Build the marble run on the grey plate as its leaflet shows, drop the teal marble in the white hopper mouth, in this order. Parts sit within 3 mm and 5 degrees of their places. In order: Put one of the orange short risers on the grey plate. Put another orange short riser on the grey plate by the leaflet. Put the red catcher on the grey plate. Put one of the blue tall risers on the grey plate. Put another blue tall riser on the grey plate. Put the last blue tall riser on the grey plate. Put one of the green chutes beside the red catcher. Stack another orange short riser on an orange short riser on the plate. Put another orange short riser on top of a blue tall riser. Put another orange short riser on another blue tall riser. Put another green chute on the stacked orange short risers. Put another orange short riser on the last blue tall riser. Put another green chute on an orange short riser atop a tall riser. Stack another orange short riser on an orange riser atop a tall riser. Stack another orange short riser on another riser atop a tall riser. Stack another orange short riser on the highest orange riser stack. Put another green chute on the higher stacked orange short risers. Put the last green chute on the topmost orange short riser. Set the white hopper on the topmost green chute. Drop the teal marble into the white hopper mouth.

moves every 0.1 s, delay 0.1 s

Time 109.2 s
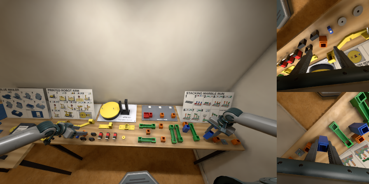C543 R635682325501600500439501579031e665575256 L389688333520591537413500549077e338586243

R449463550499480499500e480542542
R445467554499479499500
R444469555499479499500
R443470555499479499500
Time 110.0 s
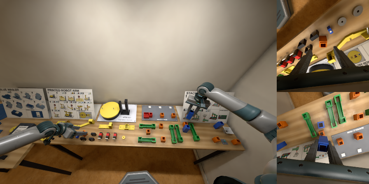C543 R603662357503600498411504546031e649596284 L389688333520591537413500549077e339585243

R458469565500479498500
R465470569500479498500
R473476572500479499500
R480488573501479499500
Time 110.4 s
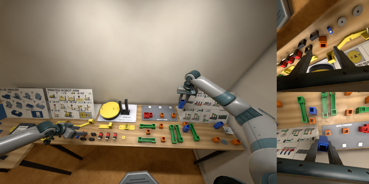C543 R591653378505600498403506525031e634598305 L389688333520591537413500549077e339585242

R487514563501482499500
R492541550502486498500
R497563533502491498500e465515517
R499573520502494499500
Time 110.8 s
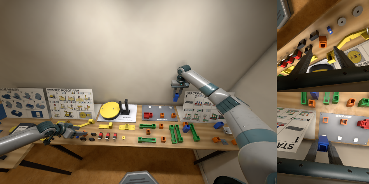C543 R586657397506600498400506507031e619596319 L389688332520591537413500549077e339585242

R501570509
R502559503
R502540500
hold
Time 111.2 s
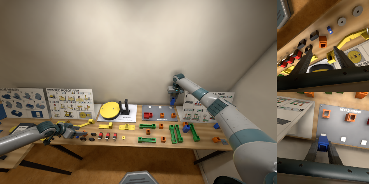C543 R586678401507600499400507503031e610602321 L389688332520591537413500549077e339585242

hold
hold
hold
hold
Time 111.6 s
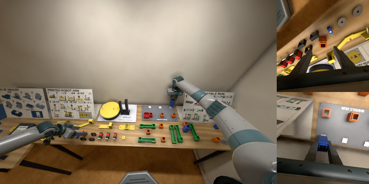C543 R586682401507600500400507503031e609604321 L389688332520591537413500549077e339585242

hold
hold
R502499499
hold
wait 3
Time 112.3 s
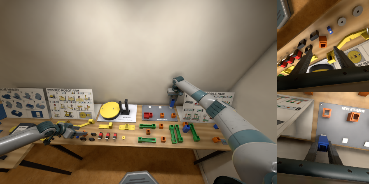C543 R586682401507600500400507503031e609604321 L389688332520591537413500549077e339585242

R501506499
R501514499
R501520498
R501521498
R501518499
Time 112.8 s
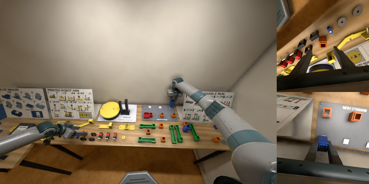C543 R586686401507600499400507503031e608606321 L389688332520591537413500549077e339585242

R501515499
R500511499
R500509499
hold
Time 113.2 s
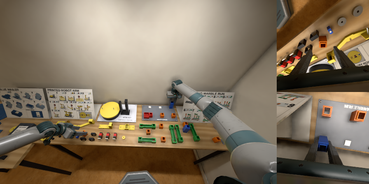C543 R586691401507600500400507503031e606608321 L389688332520591537413500549077e339585242

R501503499
hold
hold
R501500499500500500514
hold
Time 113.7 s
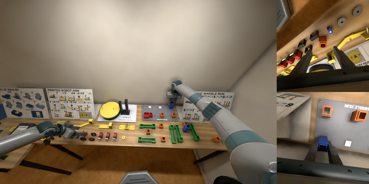C543 R586692401507600500400507503031e606608321 L389688332520591537413500549077e339585242

hold
hold
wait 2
R501496499
R501487499
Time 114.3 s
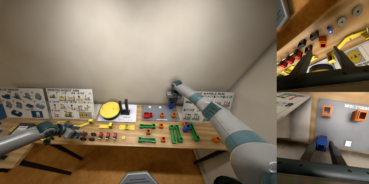C543 R586692401507600500400507503045e606608321 L389688332520591537413500549077e339585242

R501473499
R501453499
R500435499e518474504
R500422499
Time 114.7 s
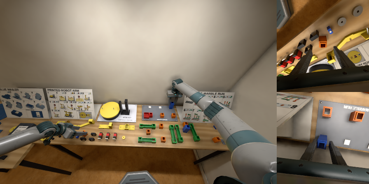C543 R586686401507600500400507503045e608606320 L389688332520591537413500549077e339585242

R501415498
R503413495
R506413490
R513416482e525465498
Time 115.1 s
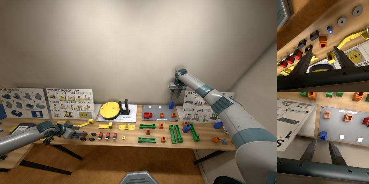C543 R586662401507600500400507503045e615597322 L389688332520591537413500549077e339585242

R520423472499499501500e535460491
R531440458e550458476
R541460446499498502500e559465461
R551484439e561478449
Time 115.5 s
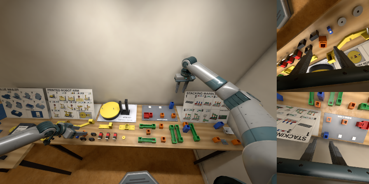C543 R591637394507600501400507502045e625585319 L389688332520591537413500549077e339585242

R558502439499498502500e558488441
R564516444499498502500
R567524451499498502533
R569531457499498502500
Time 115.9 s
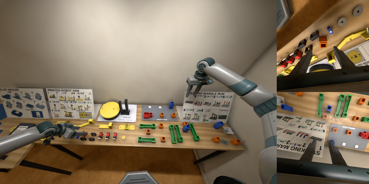C543 R607635377506600501400506500045e644580302 L389688333520591537413500549077e339585242

R570536463499498502500
R571538467
R572540470500498502500
R572540471
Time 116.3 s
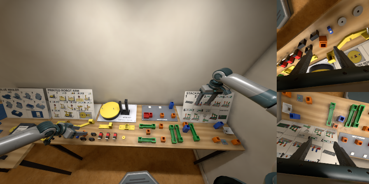C543 R628646365503600500400503498078e655578285 L389688333520591537413500549077e339586243

R572541472500498501500
R572541472
R572541472500498501500
R570541473
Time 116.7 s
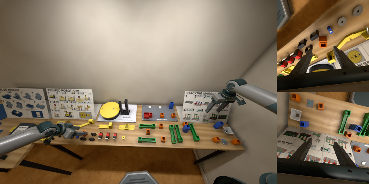C543 R650659357501600500400501496078e660576274 L389688333520591537413500549077e338586243

R567541474
R556539478501499500500
R542535483
R525524489
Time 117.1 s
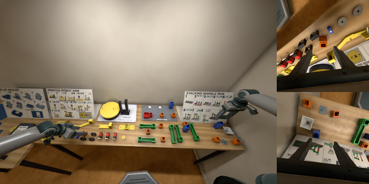C543 R671672349500600500400500495078e661577269 L389688333520591537413500549077e338586243

R512513494
hold
hold
hold
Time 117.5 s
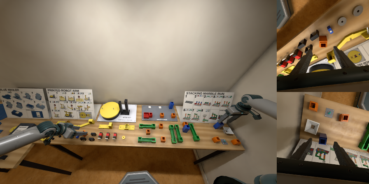C543 R677678347500600500400500494078e661579269 L388688333520591537413500549077e338586243

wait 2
R499499500
hold
R498498500
hold
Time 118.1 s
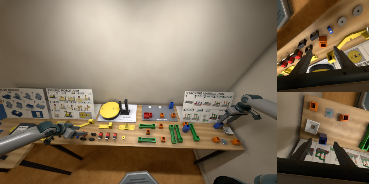C543 R677678347500600500400500494078e661579269 L389688333520591537413500549077e338586243

hold
hold
hold
R500513500500499500470e497505509
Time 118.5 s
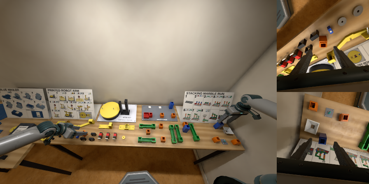C543 R677678347500600500400500494078e661579269 L389688333520591537413500549077e338586243

R500526502e493514513
R500536502
R500536501
R500531500
